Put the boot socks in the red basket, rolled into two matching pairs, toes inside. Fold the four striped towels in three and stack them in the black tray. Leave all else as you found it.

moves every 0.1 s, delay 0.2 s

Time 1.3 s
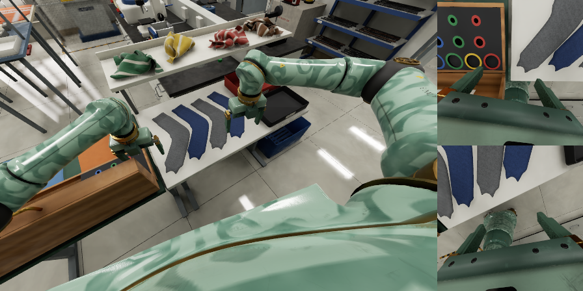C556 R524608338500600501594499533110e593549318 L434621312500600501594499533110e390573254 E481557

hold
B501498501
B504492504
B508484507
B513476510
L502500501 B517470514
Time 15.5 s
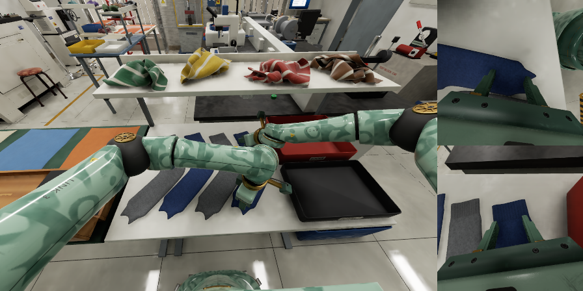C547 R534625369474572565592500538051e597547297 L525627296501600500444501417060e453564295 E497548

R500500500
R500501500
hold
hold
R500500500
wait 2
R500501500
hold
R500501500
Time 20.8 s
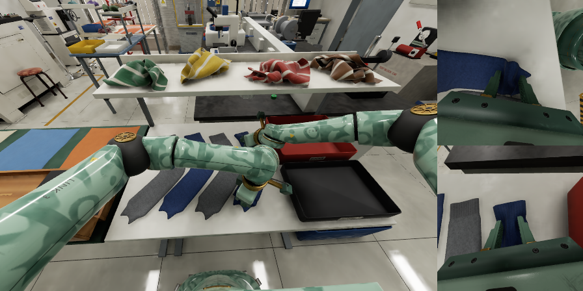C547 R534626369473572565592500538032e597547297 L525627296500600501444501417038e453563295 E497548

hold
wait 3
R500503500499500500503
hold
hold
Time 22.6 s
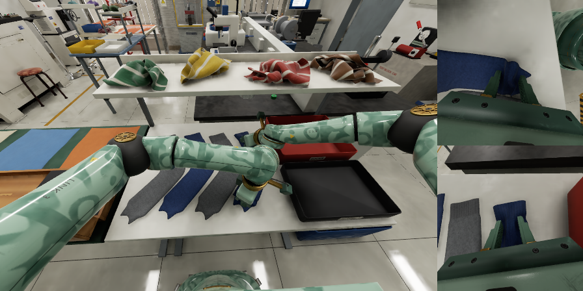C547 R534626369473571565592500538032e597548297 L525627296500600501444501417038e453563295 E497548

hold
hold
R500503499499500500496 L499501500500501500492
hold
hold
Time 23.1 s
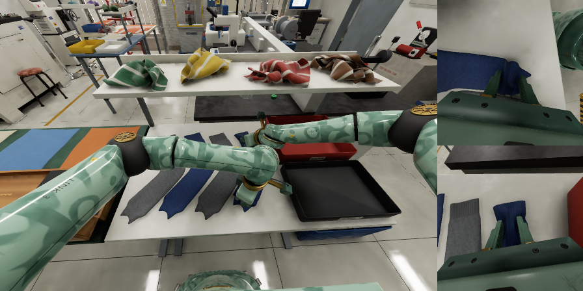C547 R534626369473571565592500539029e597548297 L525627296500600501444501417038e453563295 E497548

hold
L500502500
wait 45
R500503499499500500494 L500501500499500500493
hold
hold
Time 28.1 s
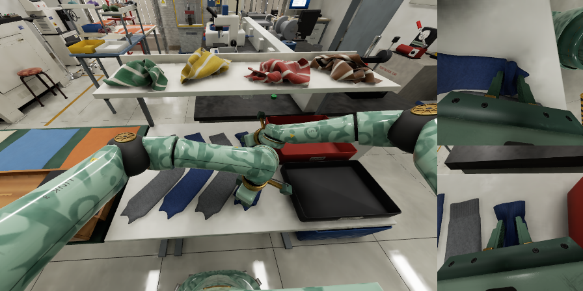C547 R534626369473571565592500539025e597548297 L525627296501600501443501418030e453564295 E497548

R500503500500500500497 L499501500500500501497
hold
hold
hold
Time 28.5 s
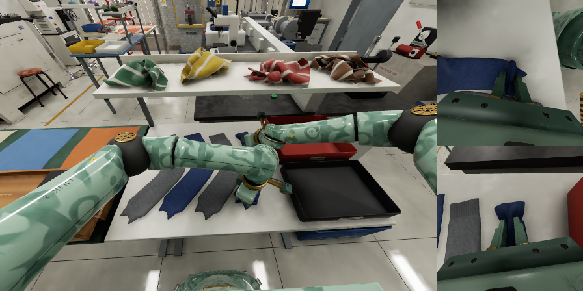C547 R534626369473571565592500539017e597548297 L525627296500600500443500418020e453563295 E497548

R500503499499500499496 L500502499500500500495
hold
R500503500499500500497 L499501499500500500497
R500503500500500500493
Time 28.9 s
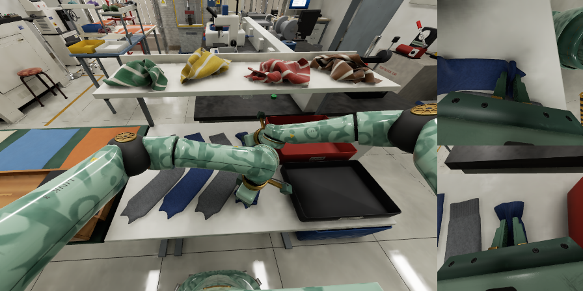C547 R534626369473572565592499539013e597547297 L525627296500600500443501418016e453563295 E497548

R500503500500500500497 L500502500500500500496
hold
L500501500500500500497
hold
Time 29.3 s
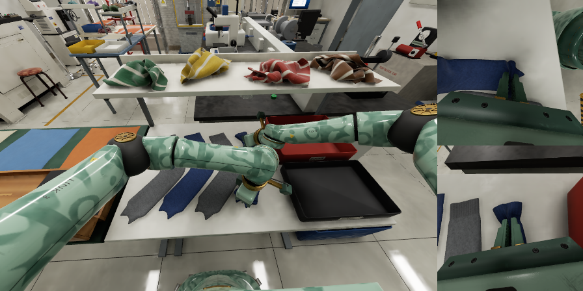C547 R534626369473571565592500539007e597548297 L525627296500600501443501418008e453563295 E497548

hold
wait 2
L499502499499500500490
hold
hold
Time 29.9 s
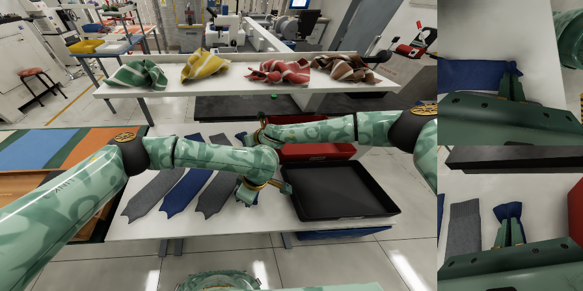C547 R534626369473571565592500539007e597548297 L525627296501600501443501418004e453564295 E497548

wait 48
R500500499 L499499500
R499496499 L499495500
R497490499 L498488500
R496483498 L497482500
R496480497 L496479500
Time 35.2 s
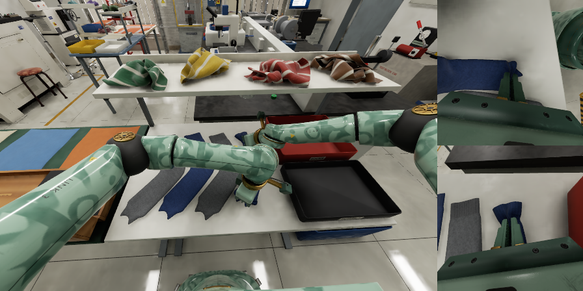C547 R533625368473572564592500539007e597547296 L525626296501600500443500418004e453563295 E497548

R496480497 L496478500
R495480498 L497478501
R496481498 L497480500
R497486498 L498485500
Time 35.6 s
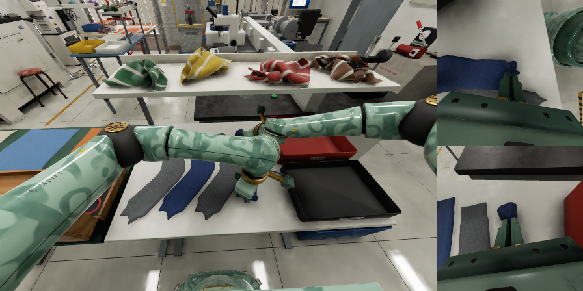C547 R532618367473572564592500539007e597542296 L524618297501600500443501418004e451557297 E497548

R498491499 L499490500
L499495500
hold
R500500499
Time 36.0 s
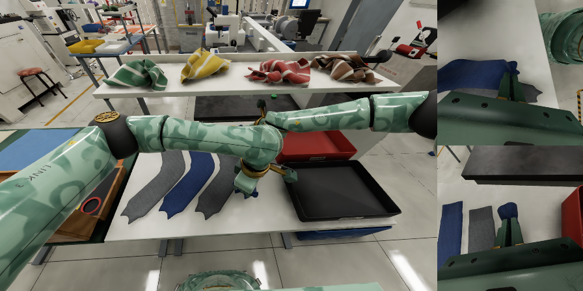C547 R530611367473572565592500538007e597537296 L523611297501600500443500418004e450552298 E497548

hold
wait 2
Le501495501
Le503481502
Le505469502
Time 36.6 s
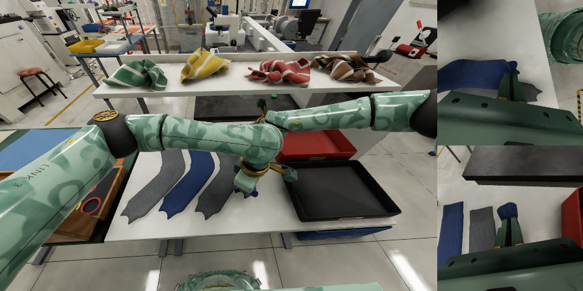C547 R530611367473572564592500539007e597538296 L523611297500600500443500418004e450552298 E497548

Le506465501
Le508466499
Le507474498
hold
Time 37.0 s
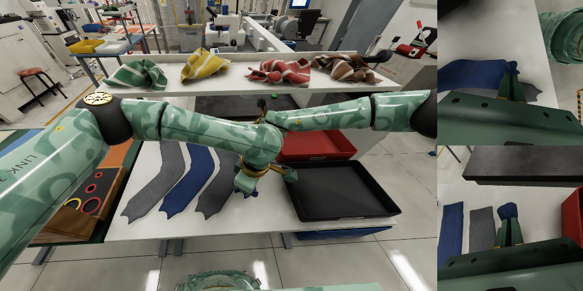C547 R530611367473572564592500539007e598537296 L523611297500600500443500418004e452541299 E497548

hold
hold
hold
hold
hold
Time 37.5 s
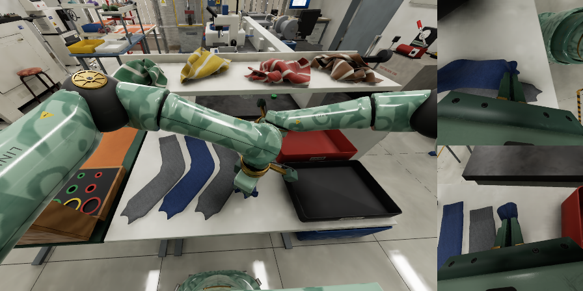C547 R530611367473572564592500539007e598537296 L523611297500600500443500418004e453534298 E497548

R499499500
R495499499 L496499499
R490499499 L491499499
R481499498 L482499499
R473499498 L474499499
R468499498 L469499498
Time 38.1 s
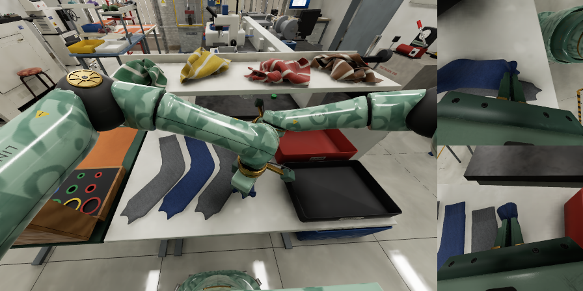C547 R526611367473572564592500539007e594538298 L519611297500600500443501418004e449534299 E497548

R466499498 L467499498
R466498497 L466498498
R466498497 L466498498
R465498497 L466499498
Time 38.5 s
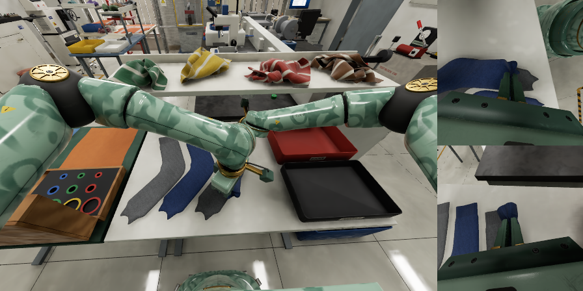C547 R512611366473572564592500538007e584538302 L505610296501600500443501418004e436532299 E497548

R465499498e467499507 L467499498
R467499498e469498505 L469499498
R470498498500500500500e474500503 L471499499
R478499497 L479499499
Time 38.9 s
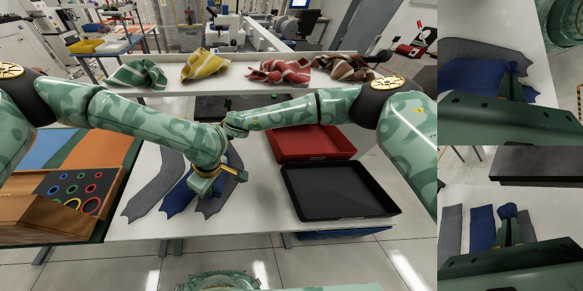C547 R499611366473572565592500538007e574539304 L493610296501600500443501418004e426531297 E497548

R487499498 L487499499
R494499499 L494499499
hold
hold
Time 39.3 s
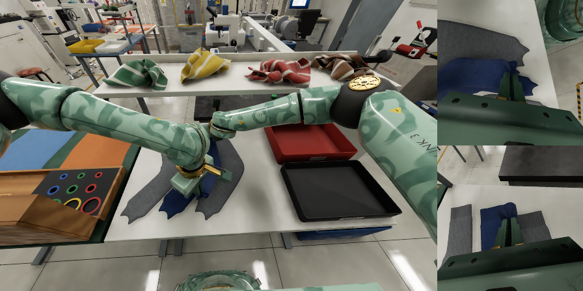C547 R491610365473572564592500538007e566539305 L485610295501600500443500418004e417531295 E497548

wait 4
R500501500 L500502500
R499504500 L499505501
R498509500 L498510502
R496512500 L497513503
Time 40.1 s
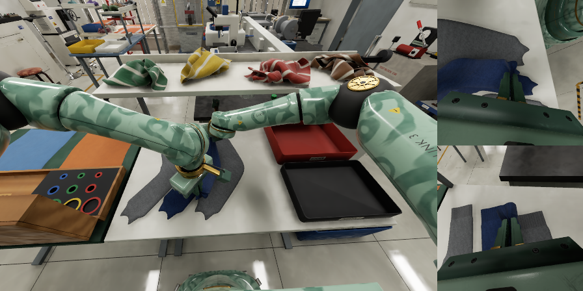C547 R491611365473572564592500538007e565539305 L485610296500600500443500418004e416531295 E497548

R495513500 L495514503
R493512500 L493514503
R489510500 L490512502
R486508500 L487510502
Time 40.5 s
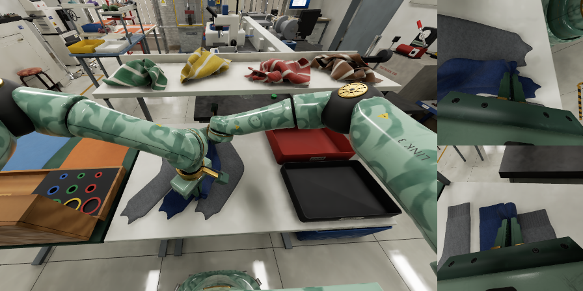C547 R489615365473572564592500538007e563543305 L483615297500600500443500418004e415535295 E497548

R484506500 L486508502
R483506499 L485507501
R483506498 L485507501
R483505499 L485507501
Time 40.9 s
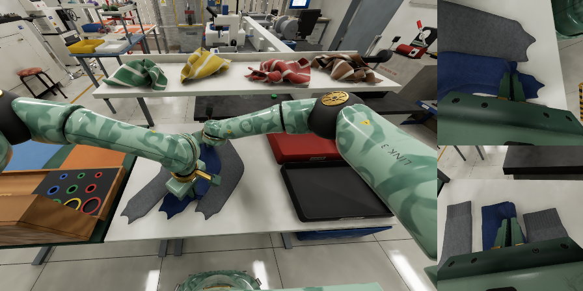C547 R483620366473572564592500538007e555547305 L478620298501600500443500418004e410539293 E497548

R484506499 L485507501
R485505499 L486506501
R489503499 L490505501
R493502500 L494503500
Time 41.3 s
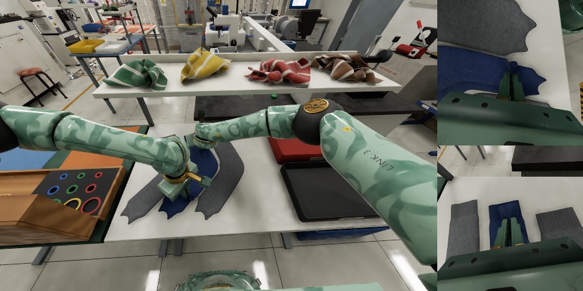C547 R477622366473572564592500538007e550550304 L472623299501600500443501418004e405541291 E497548

L497501500
hold
R500499499
hold
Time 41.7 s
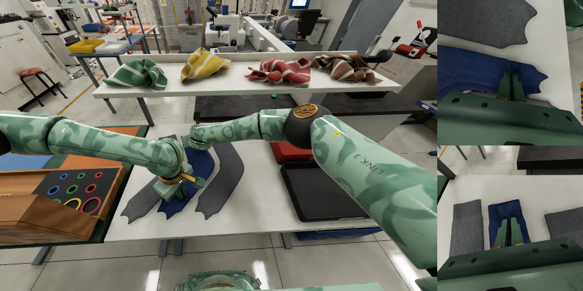C547 R473623366473572564592500538007e546551303 L469624299501600500443500418004e403542290 E497548

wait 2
R499499499
R497499499 L500500499
R494499499 L499500499
R493499499500500500506 L498501498500500500510
R493499499 L498501497500500500505
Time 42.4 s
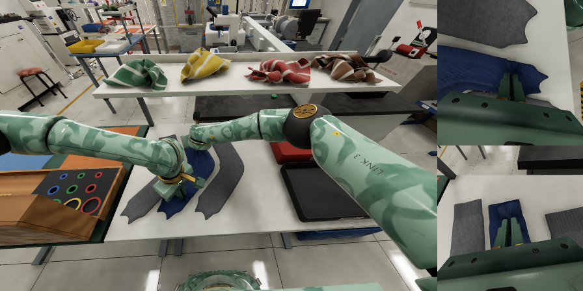C547 R472623365473572565592500538007e545551303 L469625299501600500443500418004e402542290 E497548

R495500499500500500510 L497501496500500500512
R497501499 L496500494
R498501499500500500515 L495500493500500500533
R499501499 L495500492
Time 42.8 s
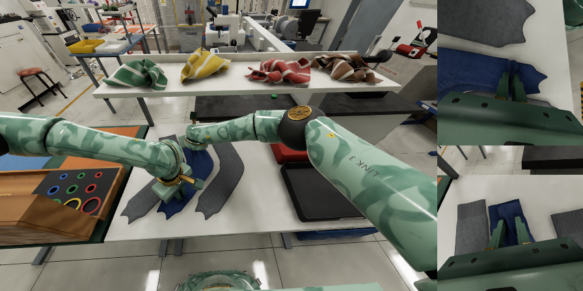C547 R470623365473572564592500538023e543552302 L468625298501600500443500418010e402542289 E497548

R499501499500500500513 L496500492500500500516
R499501500 L496500492
R499501500500500500505 L496500493500500501505
R500501499 L496500495
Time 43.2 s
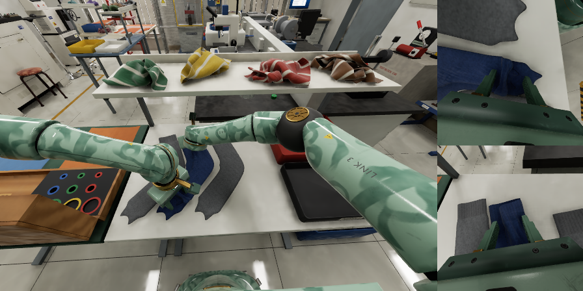C547 R469624365473572564592500538050e542552302 L466625295501600500443501418059e400542288 E497548

L498500497500500500500
L499500498
hold
hold
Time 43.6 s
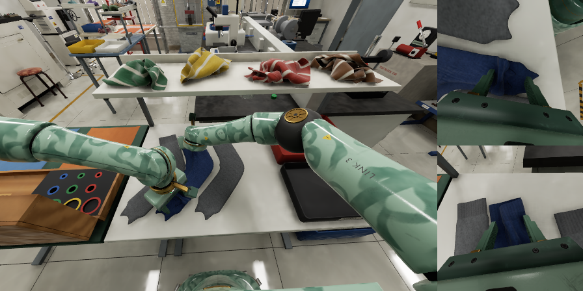C547 R469625365473572564592500538055e542553302 L465625293500600500443500418064e398542287 E497548

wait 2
R500498499
R501495498 L500500500501500500500
R502491497 L500500500502500499500
R503488495 L500500499502500499500
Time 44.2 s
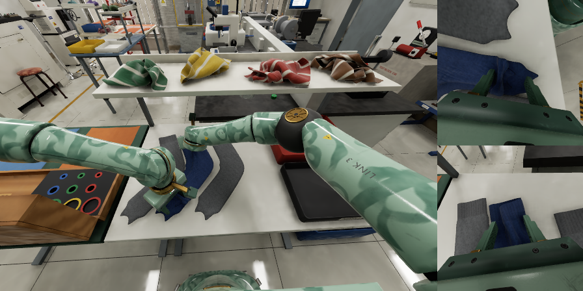C547 R469624365473572564592500538055e542553302 L465626293500600500443500418064e398542287 E497548

R505486493501499500500 L500501499502500499500
R509487490501498500500 L500501499501500499500
R514487488501497501500
R517487485502496501500 L501501500
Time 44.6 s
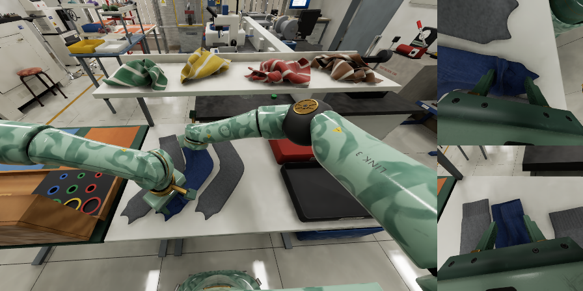C547 R471619363473571565592500539055e545549303 L465626293502600503443504418064e397543286 E497548

R519487484502495501500
R519487484502494501500 L500501499
R519488484502495501500
R517489486502495501500 L500501499
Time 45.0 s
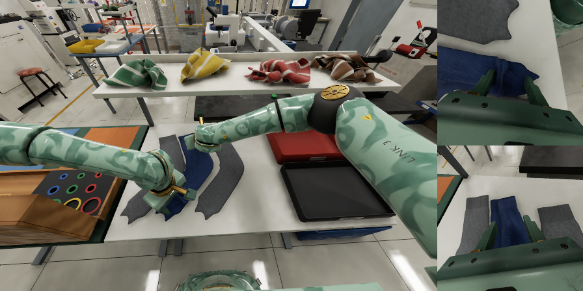C547 R478614356468569565589500545055e556543305 L465626293502600503443504418064e397543286 E497548

R512493489
R508495493501498501500 L500502499
hold
hold
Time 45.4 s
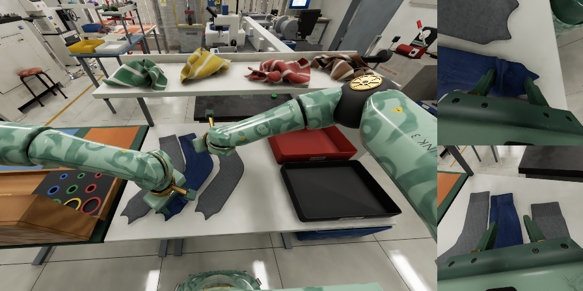C547 R484610351463567564587500550055e566539305 L464626293502600503443504418064e397543286 E497548

hold
hold
L501501501500500500491
L502501502500500500482
L502502503
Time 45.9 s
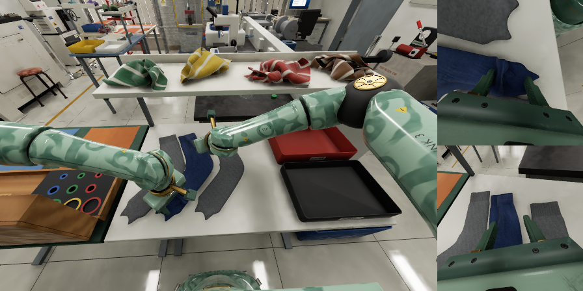C547 R485610351462567564586500551055e568539305 L465626293502600503443504418063e397543286 E497548

L502501503500500500491
L502501503
L502501503500500500491
L503501504
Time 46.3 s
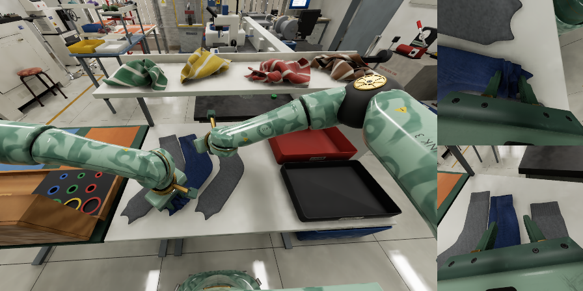C547 R485610351462567564586500551055e568539305 L465626294502600503443504418037e398543287 E497548

L503502504500500500490
L503502503
L502501502500500500492
L502502503
